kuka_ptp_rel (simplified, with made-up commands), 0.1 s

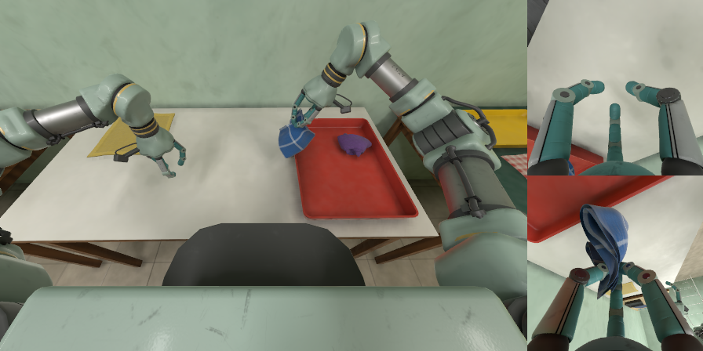R joints 79 30 -60 82 -126 113 65, 579 -112 218, 4 41 -91, -62 72 30, 1, tips 0 -11 149, 6 5 148, -5 5 149. L joints 86 57 -86 112 -128 111 95, 452 297 138, 0 0 -100, 24 97 0, 37, tips 0 26 146, 23 -13 146, -23 -13 147. Torso joints 333. Base. Head 0 54. Camera 99 1 588, 58 0 -82, 0 -100 0

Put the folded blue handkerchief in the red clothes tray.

R: PTP_REL {A1 1.21, A2 -0.14, A3 -1.82, A4 -3.48, A5 1.65, A6 0.01, A7 -9.36}
R: GRIP(0.0)
